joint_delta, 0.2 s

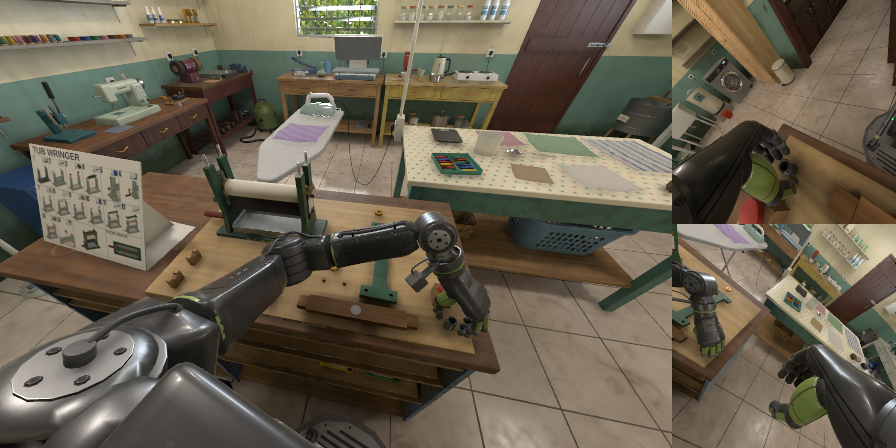R joints 139 81 -91 118 104 -93 26, 351 -330 343, 0 0 -100, 97 26 0, 34, tips 15 22 125, 21 72 125, 4 71 125, -12 72 121, -27 74 109. L joints 60 10 -63 88 81 -78 -37, 405 -97 40, -1 0 -100, 25 97 0, 34, tips 15 -22 124, 21 -71 126, 4 -71 125, -13 -72 122, -28 -74 109. Torso joints 431. Base. Head 26 42. Camera 98 34 527, 67 32 -67, 44 -90 0

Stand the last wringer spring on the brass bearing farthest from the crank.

R500500500500500500500499t500500500m500500500l500500500 L500500500500499501500498t500498500i500504500m500503500r500503500l501503500 B500500500
